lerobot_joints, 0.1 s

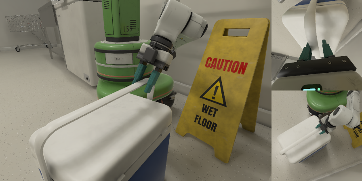R joints 27 -21 8 127 -22 -96 32, 446 -286 414, -12 -43 -89, 93 27 -25, 38. Torso joints 91. Camera 789 -575 591, -73 56 -40, 62 79 -2
{"j1.pos": 27.1, "j2.pos": -20.7, "j3.pos": 8.3, "j4.pos": 126.7, "j5.pos": -22.4, "j6.pos": -96.4, "j7.pos": 31.9, "grip.pos": 40, "t1.pos": 91.3}

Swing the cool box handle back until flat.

{"j1.pos": 20.3, "j2.pos": -18.7, "j3.pos": 1.1, "j4.pos": 118.2, "j5.pos": -35.0, "j6.pos": -97.0, "j7.pos": 35.4, "grip.pos": 40, "t1.pos": 91.3}
